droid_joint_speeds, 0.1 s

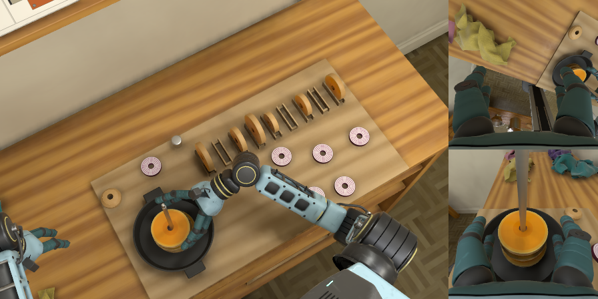R joints 4 17 -8 110 68 -71 36, 478 -68 98, 32 82 -47, 93 -36 0, 112, tips 19 -67 131, 19 66 131, -19 61 133, -19 -60 134. L joints 108 25 -98 54 -77 99 -61, 597 204 293, 0 0 -100, 0 -100 0, 112, tips 19 66 131, 19 -66 131, -19 -66 131, -19 66 131. Torso joints 733. Base. Camera 145 127 1408, 25 -29 -92, -78 -62 -2

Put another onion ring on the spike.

[-0.30, 0.28, 0.45, 0.27, 0.41, -0.20, -0.10, 0.00, 0.000, 0.000, 0.000, 0.000, 0.000, 0.000, 0.000, 0.000, 0.000, 0.000, 0.000, 0.000, 0.00, 0.00, 0.00, -0.01, 0.00, 0.00, 0.00, 0.00, 0.000, 0.000, 0.000, 0.000, 0.000, 0.000, 0.000, 0.000, 0.000, 0.000, 0.000, 0.000, 0.000, 0.000, 0.000, 0.00]
